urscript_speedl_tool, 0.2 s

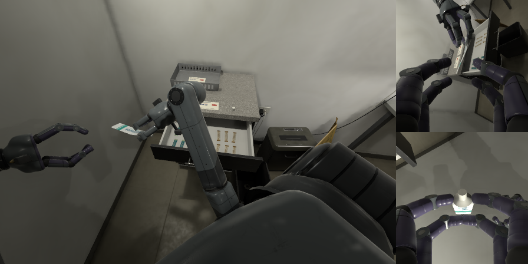R -223 482 429, -77 64 -3, -30 -41 -86, 28, tips 22 -22 157, 22 25 156, -22 7 156, -22 -6 155. L -387 433 344, 74 30 60, 11 82 -56, 41, tips 22 30 176, 22 -30 176, -22 -30 176, -22 30 176. Camera 812, 0 75 66, 100 0 0

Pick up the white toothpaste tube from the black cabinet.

speedl(in_tool([-0.042, 0.167, 0.110, -0.40, -0.10, -0.32]), a=5) # right
rq_move(233) # right
set_thumb([0.000, 0.000, 0.000]) # right
set_index([0.000, 0.000, 0.000]) # right
set_middle([0.000, 0.000, 0.000]) # right
set_ring([0.000, 0.000, 0.000]) # right
speedl(in_tool([-0.013, 0.056, 0.046, -0.19, -0.28, 1.03]), a=5) # left
rq_move(185) # left
set_thumb([0.000, 0.000, 0.000]) # left
set_index([0.000, 0.000, 0.000]) # left
set_middle([0.000, 0.000, 0.000]) # left
set_ring([0.000, 0.000, 0.000]) # left
